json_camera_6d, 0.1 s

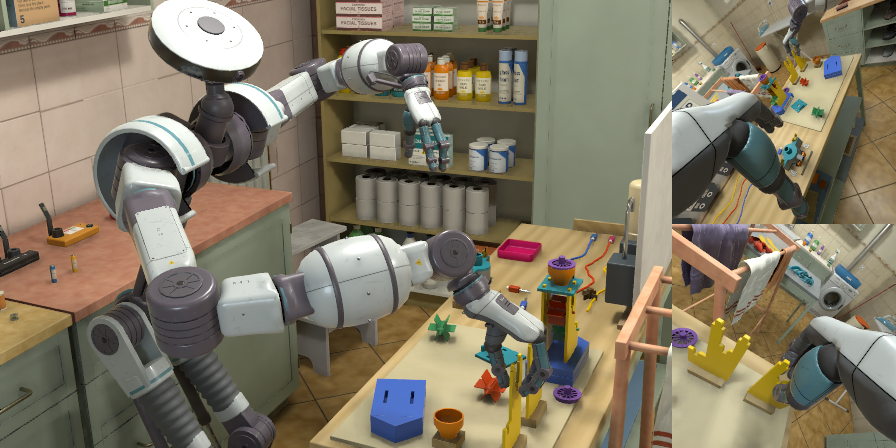R 312 269 1587, 5 95 31, 89 10 -45, 18, tips 22 37 153, 30 75 155, 6 77 154. L 210 -162 2242, 4 95 32, -39 -28 88, 119, tips 22 14 152, 30 -130 154, 6 -130 154. Camera 1784, -4 -94 -33
{"right": {"position": [0.312, 0.269, 1.587], "rotation": [0.461, -0.299, 0.836, 0.886, 0.098, -0.453], "gripper": 0.018, "thumb": [0.022, 0.037, 0.153], "index": [0.030, 0.075, 0.155], "middle": [0.006, 0.077, 0.154]}, "left": {"position": [0.210, -0.162, 2.242], "rotation": [-0.919, 0.164, -0.359, -0.393, -0.281, 0.876], "gripper": 0.119, "thumb": [0.022, 0.014, 0.152], "index": [0.030, -0.130, 0.154], "middle": [0.006, -0.130, 0.154]}}

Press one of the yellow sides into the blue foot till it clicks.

{"right": {"position": [0.312, 0.278, 1.590], "rotation": [0.461, -0.300, 0.835, 0.886, 0.098, -0.454], "gripper": 0.009, "thumb": [0.022, 0.041, 0.153], "index": [0.030, 0.069, 0.155], "middle": [0.006, 0.072, 0.154]}, "left": {"position": [0.210, -0.161, 2.241], "rotation": [-0.919, 0.164, -0.359, -0.392, -0.282, 0.876], "gripper": 0.119, "thumb": [0.022, 0.014, 0.152], "index": [0.030, -0.130, 0.154], "middle": [0.006, -0.130, 0.154]}}
